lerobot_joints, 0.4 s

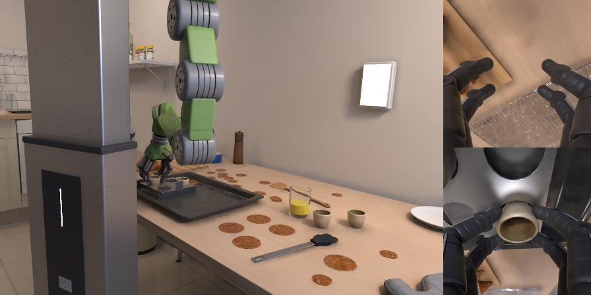R joints -52 -20 18 110 149 112 38, 275 89 45, 10 28 -95, -93 36 0, 33, tips 18 -24 146, 18 25 147, -18 24 147, -18 -24 146. L joints 31 -9 50 72 62 -150 -24, 431 404 119, 0 0 -100, -57 82 0, 56, tips 18 36 146, 18 -36 147, -18 -36 147, -18 36 147. Torso joints 725. Base. Camera -678 -685 372, 87 45 -17, 47 -88 3
{"right_j1.pos": -52.2, "right_j2.pos": -20.3, "right_j3.pos": 18.4, "right_j4.pos": 110.2, "right_j5.pos": 148.6, "right_j6.pos": 111.9, "right_j7.pos": 37.8, "right_grip.pos": 26, "right_thumb_x.pos": 18.4, "right_thumb_y.pos": -23.8, "right_thumb_z.pos": 146.0, "right_index_x.pos": 18.4, "right_index_y.pos": 24.8, "right_index_z.pos": 146.5, "right_middle_x.pos": -18.4, "right_middle_y.pos": 24.4, "right_middle_z.pos": 146.6, "right_ring_x.pos": -18.4, "right_ring_y.pos": -23.6, "right_ring_z.pos": 145.9, "left_j1.pos": 30.5, "left_j2.pos": -8.9, "left_j3.pos": 50.3, "left_j4.pos": 72.2, "left_j5.pos": 62.1, "left_j6.pos": -150.3, "left_j7.pos": -23.9, "left_grip.pos": 44, "left_thumb_x.pos": 18.4, "left_thumb_y.pos": 35.9, "left_thumb_z.pos": 146.4, "left_index_x.pos": 18.4, "left_index_y.pos": -35.8, "left_index_z.pos": 147.0, "left_middle_x.pos": -18.4, "left_middle_y.pos": -36.0, "left_middle_z.pos": 146.8, "left_ring_x.pos": -18.4, "left_ring_y.pos": 35.6, "left_ring_z.pos": 146.9, "t1.pos": 724.8, "forward.pos": 0.0, "left.pos": 0.0, "turn_left.pos": 0.0}

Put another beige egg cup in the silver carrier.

{"right_j1.pos": -52.0, "right_j2.pos": -20.4, "right_j3.pos": 18.3, "right_j4.pos": 110.2, "right_j5.pos": 148.7, "right_j6.pos": 111.7, "right_j7.pos": 37.7, "right_grip.pos": 35, "right_thumb_x.pos": 18.3, "right_thumb_y.pos": -30.7, "right_thumb_z.pos": 146.4, "right_index_x.pos": 18.4, "right_index_y.pos": 30.7, "right_index_z.pos": 146.4, "right_middle_x.pos": -18.4, "right_middle_y.pos": 30.4, "right_middle_z.pos": 146.7, "right_ring_x.pos": -18.4, "right_ring_y.pos": -29.4, "right_ring_z.pos": 146.3, "left_j1.pos": 30.5, "left_j2.pos": -8.9, "left_j3.pos": 50.3, "left_j4.pos": 72.1, "left_j5.pos": 62.1, "left_j6.pos": -150.3, "left_j7.pos": -23.9, "left_grip.pos": 44, "left_thumb_x.pos": 18.4, "left_thumb_y.pos": 35.9, "left_thumb_z.pos": 146.4, "left_index_x.pos": 18.4, "left_index_y.pos": -36.2, "left_index_z.pos": 147.0, "left_middle_x.pos": -18.4, "left_middle_y.pos": -36.3, "left_middle_z.pos": 146.8, "left_ring_x.pos": -18.4, "left_ring_y.pos": 36.0, "left_ring_z.pos": 146.9, "t1.pos": 724.7, "forward.pos": 0.0, "left.pos": -0.2, "turn_left.pos": 0.0}
